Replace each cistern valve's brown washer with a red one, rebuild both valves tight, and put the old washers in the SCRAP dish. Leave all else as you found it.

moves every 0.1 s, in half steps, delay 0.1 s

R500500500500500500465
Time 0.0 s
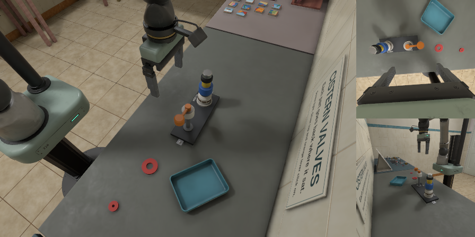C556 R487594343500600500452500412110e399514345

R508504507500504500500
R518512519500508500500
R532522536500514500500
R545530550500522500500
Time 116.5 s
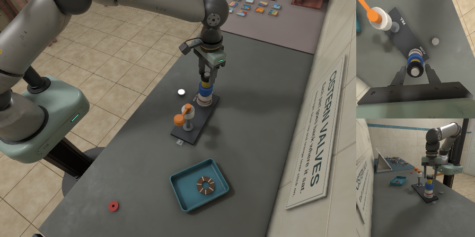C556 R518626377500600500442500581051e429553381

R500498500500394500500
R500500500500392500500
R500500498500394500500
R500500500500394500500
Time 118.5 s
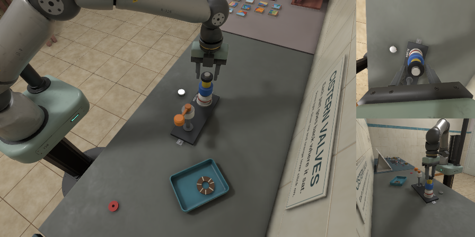C556 R518626377500600500600500493051e432545358

R500500500500394500500e503500483
R500502500500392500500
R500500500500394500500
R500500498500394500500
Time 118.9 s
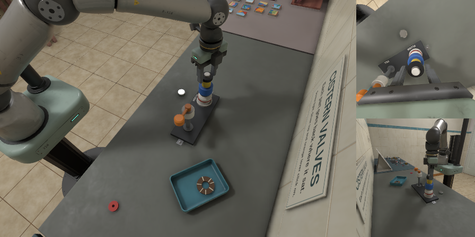C556 R518626377500600500567500574051e434545353

R500500500500402500500
R500500500500438500500
hold
hold
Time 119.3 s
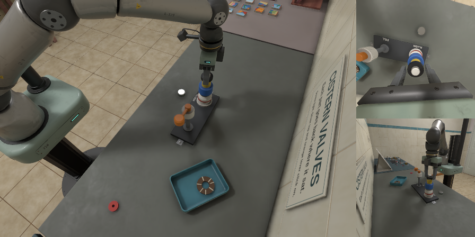C556 R518626377500600500515500599051e434546350

R500500502500500500460
R500500502500500500460
R500500500500500500460
R500500500500500500490
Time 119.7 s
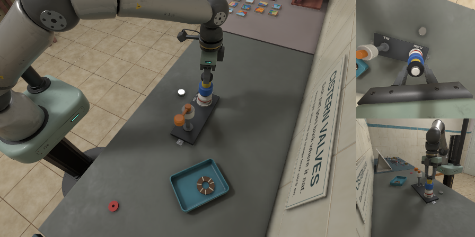C556 R518626377500600500515500599042e434546350

R500500500500508500490
R500500500500546500490
R500500500502586500500
R500500500500602500500e493496526
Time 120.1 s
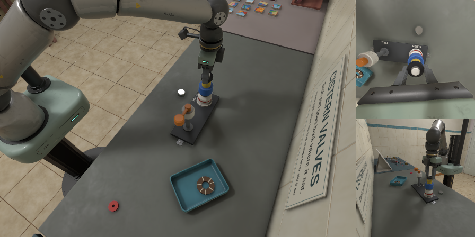C556 R518626377500600500547500588042e434546351

R500500500500606500500
R500500500500608500500
R500500500500606500500
R500500500500606500500
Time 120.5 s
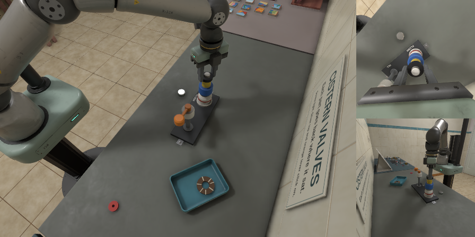C556 R518626377500600500596500527042e433545357

R498500500500606500500
R498500498500606500500
R498500498500606500500
R498500498500606500500e494502528
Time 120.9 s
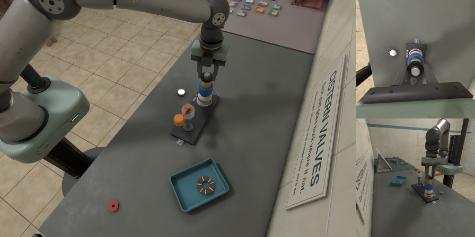C556 R518626377500600500591500459042e432545360

R498500500500608500500
R498500500500608500500
R498500500500606500500
R498500500500606500500
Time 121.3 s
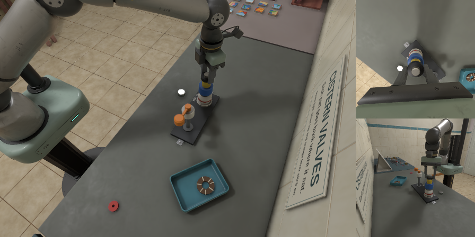C556 R518626377500600500523500403042e431546366

R498500500500606500500
R498500500500606500500
R496502501500606500500
R496502501500606500500e496510527
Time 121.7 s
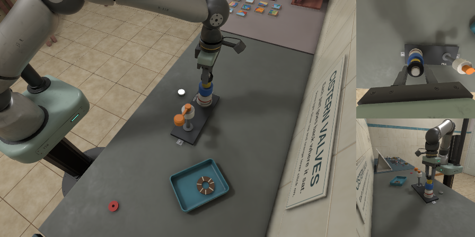C556 R518626377500600500446500416042e430547370

R498502500500606500500
R498502500500606500500
R498502502500606500500
R498502502500606500500
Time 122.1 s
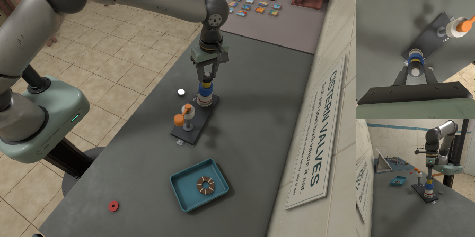C556 R518626377500600500402500481042e429550375

R498502502500608500500
R498502502500608500500
R498502502500606500500
R498502502500606500500e499516523
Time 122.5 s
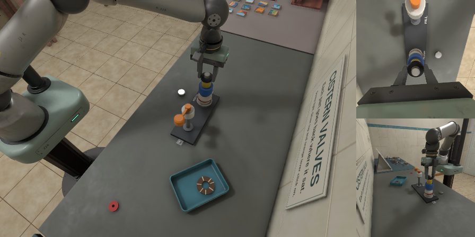C556 R518626377500600500413500550042e429551378

R498502502500600500500
R500500502500562500500
hold
hold
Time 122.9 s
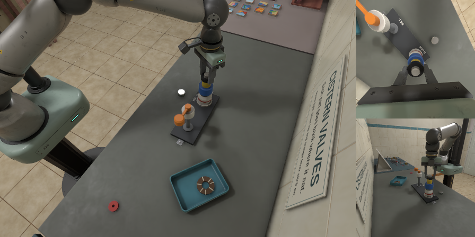C556 R518627377500600500455500589042e428554382

hold
R500500502500500500510
R500500502500500500509
hold
R500502498
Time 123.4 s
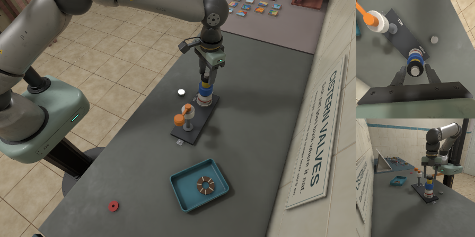C556 R518626377500600500455500589051e428554382

R500502498500474500500
R500500498500432500500
R500498498500404500500
R500498500500394500500e501488485
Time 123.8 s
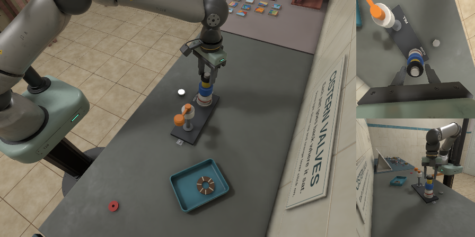C556 R518627377500600500428500569051e429552379

R500500502500394500500
R500500500500394500500
R500500500500394500500
R500500500500394500500
